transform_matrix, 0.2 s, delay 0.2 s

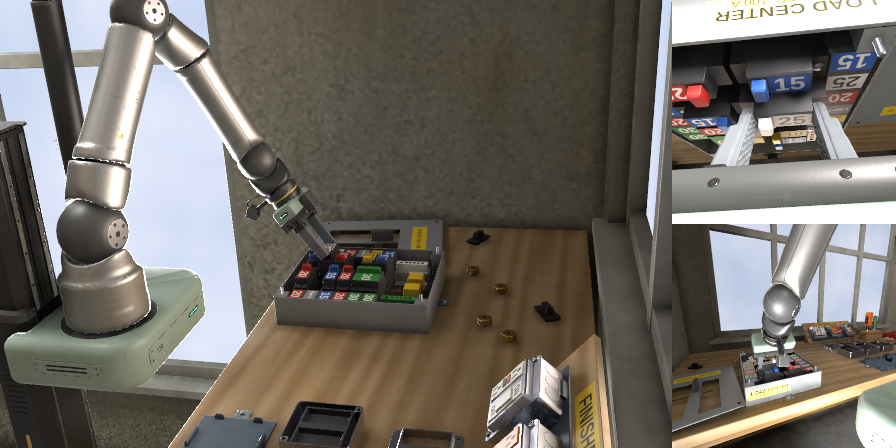R 345 328 94, 58 -1 -81, 1 100 0, 49. Camera 779 -1079 703, -26 90 -36, 97 25 -7
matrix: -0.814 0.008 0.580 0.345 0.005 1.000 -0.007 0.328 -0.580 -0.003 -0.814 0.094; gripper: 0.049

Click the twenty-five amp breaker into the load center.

matrix: -0.814 0.008 0.581 0.345 0.009 1.000 0.000 0.329 -0.581 0.005 -0.814 0.077; gripper: 0.064
